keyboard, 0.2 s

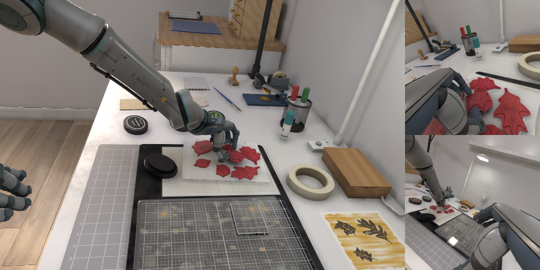R -223 237 210, 18 87 45, 89 -34 31, 93, tips 15 -10 122, 21 103 119, 4 105 123, -13 105 119, -28 101 98. L 121 457 630, 41 91 -13, -50 10 -86, 10, tips 17 -26 104, 17 -69 105, 7 -32 72, -8 -28 67, -16 -30 57. Camera 478, 5 54 84, 100 -9 0

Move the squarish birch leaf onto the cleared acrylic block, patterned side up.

L> r7 s1 k2 j1 x4 thumb 0 2 1 index -1 -2 1 middle 0 -1 2 ring 0 -1 -1 little -1 -1 1
